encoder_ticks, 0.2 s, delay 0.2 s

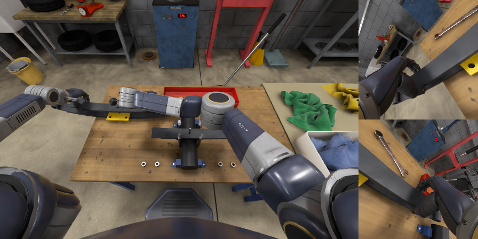R joints -24 73 -84 46 32 -82 74, 555 150 86, 2 -21 -98, 100 -3 3, 43, tips 15 17 125, 24 75 126, 6 75 126, -10 42 56, -22 42 51. L joints 72 83 -106 69 77 -33 0, 569 516 85, 4 20 -98, -100 5 -3, 43, tips 15 -18 124, 24 -75 126, 7 -75 125, -10 -42 56, -22 -42 51. Torso joints 594. Base. Head 0 56. Camera 109 7 643, 55 0 -83, 0 -100 0
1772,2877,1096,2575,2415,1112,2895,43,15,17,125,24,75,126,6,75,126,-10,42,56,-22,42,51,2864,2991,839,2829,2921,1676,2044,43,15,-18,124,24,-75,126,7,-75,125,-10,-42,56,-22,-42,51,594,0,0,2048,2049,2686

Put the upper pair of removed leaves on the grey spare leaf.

1941,2891,1087,2849,2421,991,2911,28,17,44,118,23,61,123,5,61,121,-11,42,57,-22,42,51,2906,3070,841,3042,2788,1607,2286,28,17,-43,118,23,-62,123,6,-61,121,-11,-43,55,-21,-41,51,595,0,0,2048,2049,2686
